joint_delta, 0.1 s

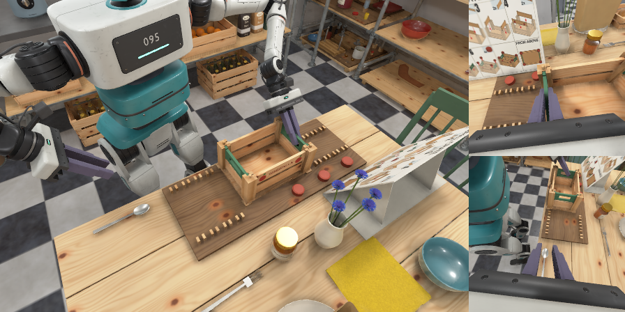R joints 103 116 -95 142 -62 76 -49, 248 -272 241, 15 55 -82, 96 -27 0, 27. L joints 72 75 -100 126 -153 42 64, 495 268 112, 68 -19 -71, -27 -96 0, 8. Torso joints 359. Base. Camera 774 -357 801, -43 47 -77, 73 68 1

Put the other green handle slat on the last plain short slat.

L499500500500499500501519 B500500500
